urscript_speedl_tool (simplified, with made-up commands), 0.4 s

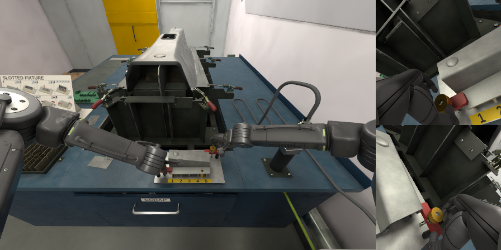R 128 505 415, 0 100 0, -42 0 91, 20, tips 14 18 90, 14 64 92, 6 37 62, -8 33 55, -18 33 50. L -109 504 334, 0 100 -1, 22 -1 -98, 23, tips 25 -13 92, 14 -61 92, 5 -37 62, -9 -34 55, -18 -33 50. Base. Head 0 40. Camera 1328, 0 65 76, 100 0 0

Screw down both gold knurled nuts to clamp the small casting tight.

right: speedl(in_tool([0.032, 0.032, -0.001, 0.00, 0.00, 0.00]), a=5)
right: rq_move(197)
right: set_thumb([0.000, 0.000, 0.000])
right: set_index([-0.001, 0.001, 0.000])
right: set_middle([0.000, 0.000, 0.000])
right: set_ring([0.000, 0.000, 0.000])
right: set_little([0.000, 0.000, 0.000])
left: speedl(in_tool([0.022, 0.029, 0.000, 0.00, 0.00, 0.00]), a=5)
left: rq_move(204)
left: set_thumb([-0.009, -0.006, -0.004])
left: set_index([0.000, 0.000, 0.000])
left: set_middle([0.000, 0.000, 0.000])
left: set_ring([0.000, 0.000, 0.000])
left: set_little([0.000, 0.000, 0.000])
set_base([0.000, 0.001, 0.004])
set_head([0.00, 0.00])
